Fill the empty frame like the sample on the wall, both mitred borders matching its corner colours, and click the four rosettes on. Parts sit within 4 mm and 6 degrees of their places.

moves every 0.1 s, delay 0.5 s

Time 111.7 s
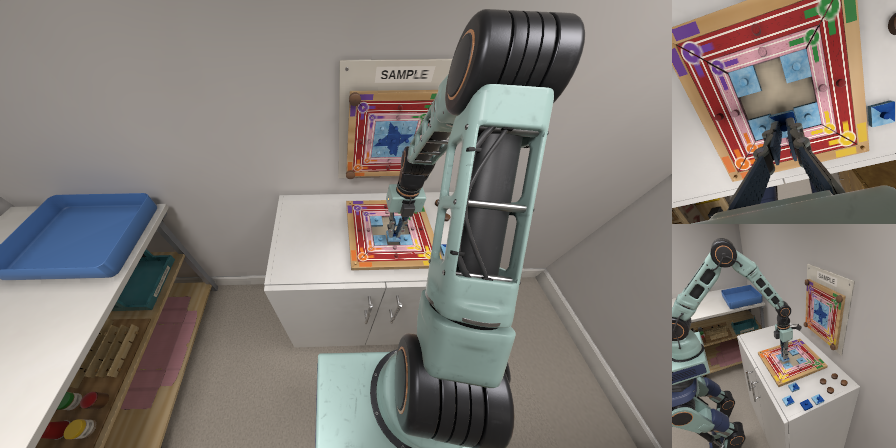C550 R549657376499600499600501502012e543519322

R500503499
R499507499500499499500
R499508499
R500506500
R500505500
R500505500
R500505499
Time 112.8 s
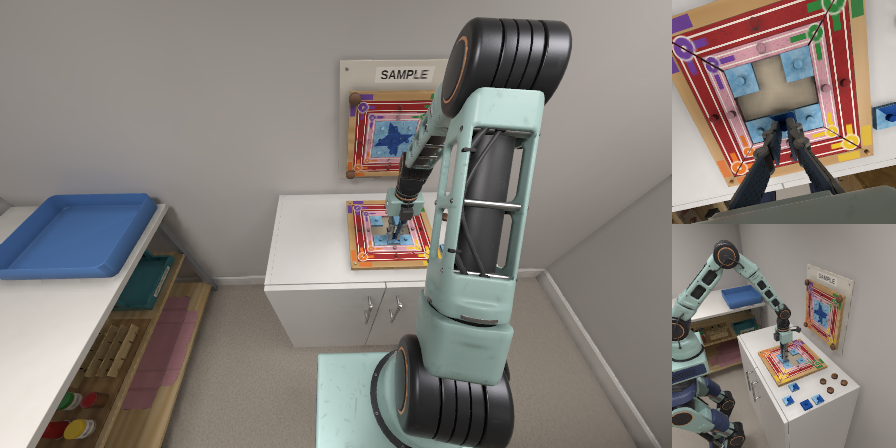C550 R549661376500600499600500502012e542521324

hold
hold
hold
hold
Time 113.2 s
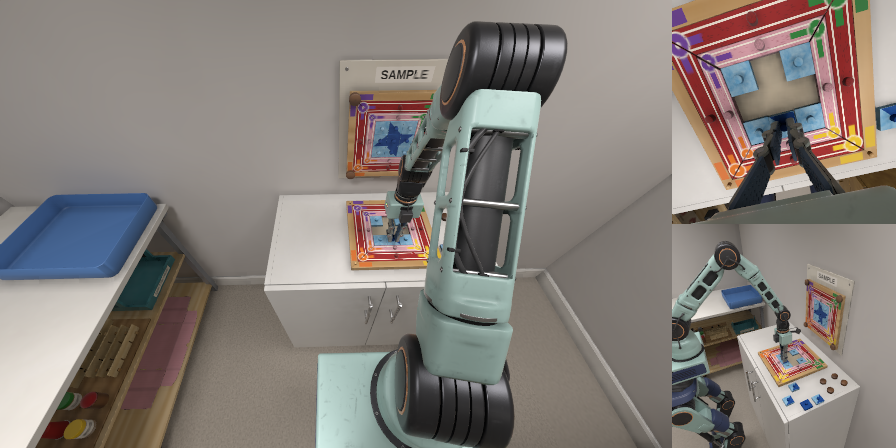C550 R549663375500600499600500502012e543521325

R500501500500500500510
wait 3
R500494500
R500484500
R507480497500500500506
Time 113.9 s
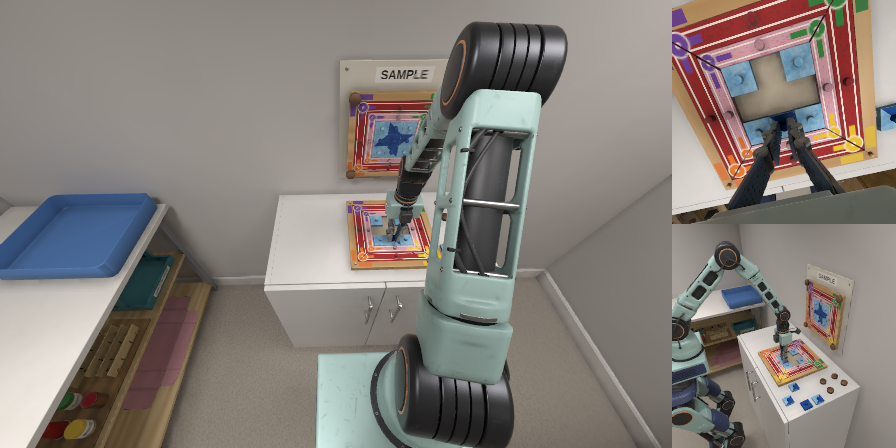C550 R549663375500600499600500502017e543522325

R520485492
R534490488
R544493484
R550495482
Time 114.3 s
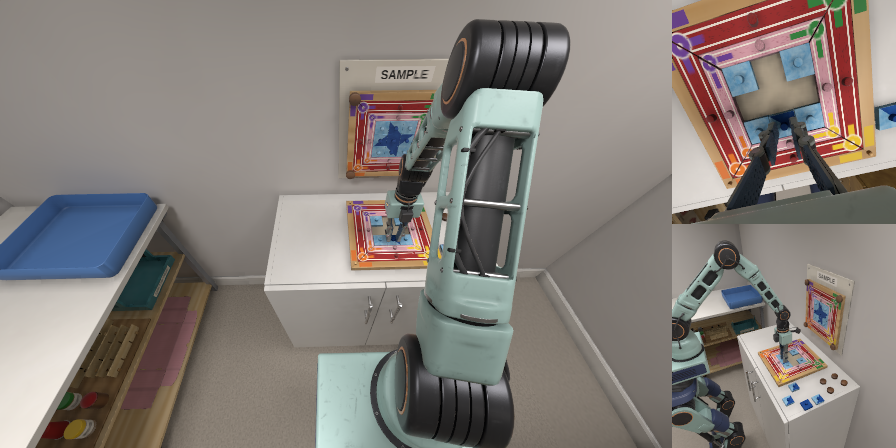C550 R549661375500600499600500502022e543521324

R552497481
R551499481
R552500480e530502488
R552502480e530504489
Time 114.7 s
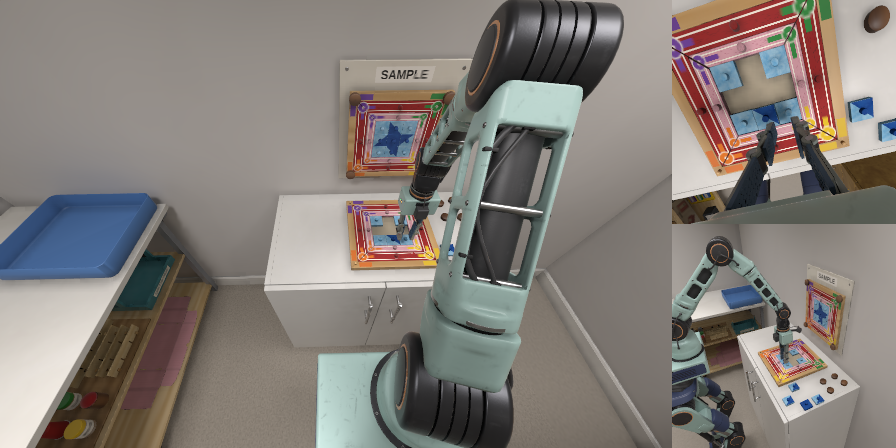C550 R558655372500600499600500502028e546517319

R552503481
R547506483
R539509486500500500500
R529511489
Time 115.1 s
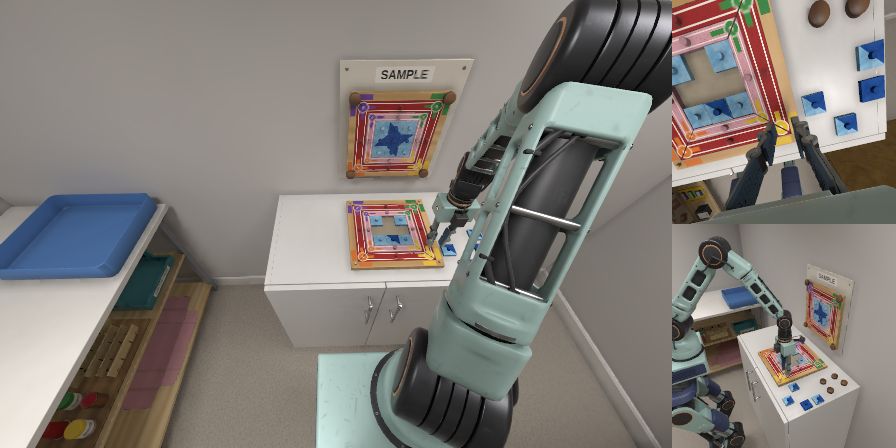C550 R583654363499600499600501503028e558515314

R518508493
R509505496
hold
hold
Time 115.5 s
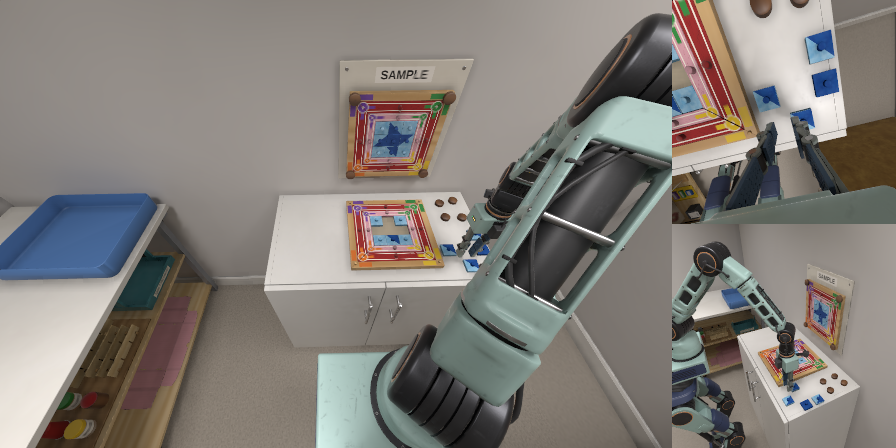C550 R604656355499600499600501502028e571518309

hold
hold
hold
hold
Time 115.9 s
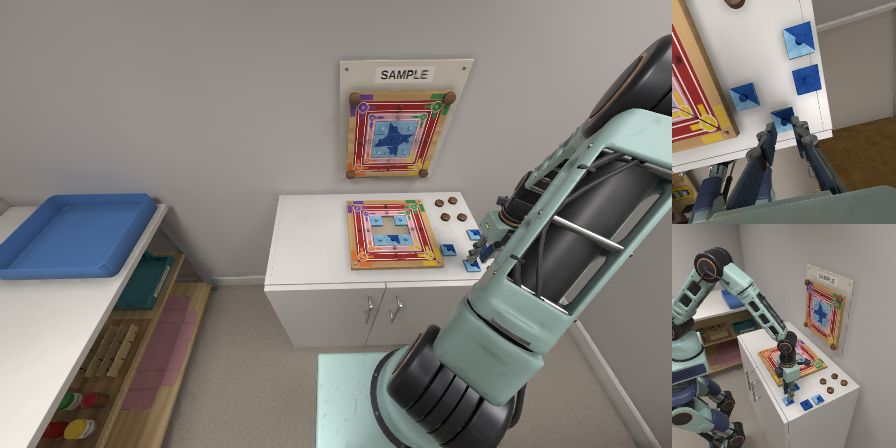C550 R611659352499600499600501503028e577521308

hold
R500506500499500500500
R500512500
R499513500
R499511500
R499508500
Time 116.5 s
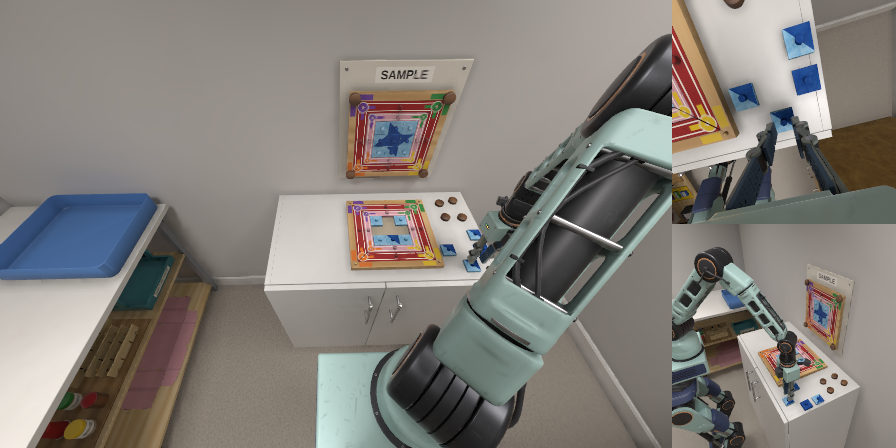C550 R611659352499600499600501502028e577521309

R500504500
R500501500
R500501500500500500472
hold
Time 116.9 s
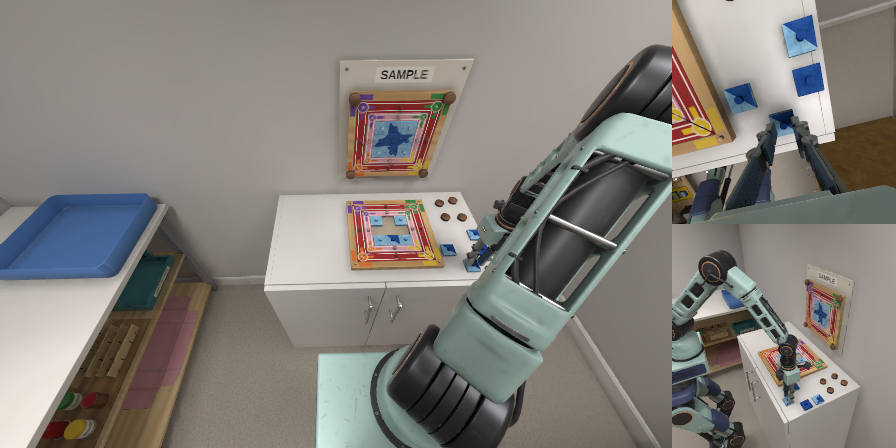C550 R611663352499600498600501502028e578524311

hold
R500500500
hold
hold
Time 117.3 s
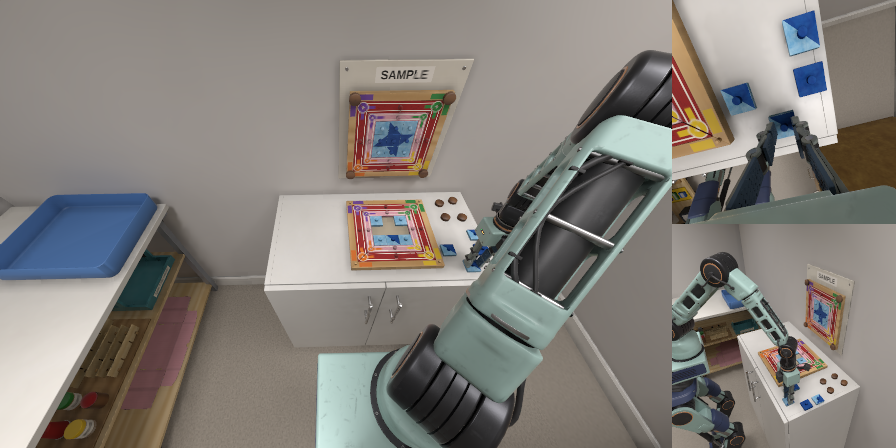C550 R611665352499600498600501502028e578525312

R500498500
R500487500
R498476501500501500500
R486476506500506500500
